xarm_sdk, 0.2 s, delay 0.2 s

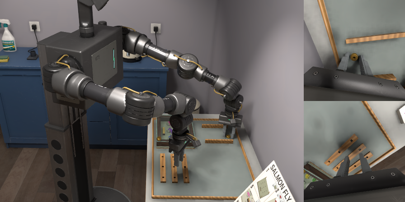R 537 -114 913, 0 0 -100, -12 -99 0, 31. L 678 276 840, 0 0 -100, -100 -4 0, 31. Base. Camera 872 -1244 1850, -33 81 -48, 92 39 1
right.set_servo_cartesian([536.8, -113.7, 912.7, -179.9, -0.1, -7.0])
right.set_gripper_position(236)
left.set_servo_cartesian([677.5, 276.2, 840.2, -179.8, -0.3, -87.4])
left.set_gripper_position(241)
base.move(0.0, 0.0, 0.0)

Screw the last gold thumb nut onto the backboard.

right.set_servo_cartesian([536.1, -113.2, 912.9, -179.9, -0.1, -7.7])
left.set_servo_cartesian([675.2, 277.3, 841.1, -179.8, -0.2, -86.1])
left.set_gripper_position(0)
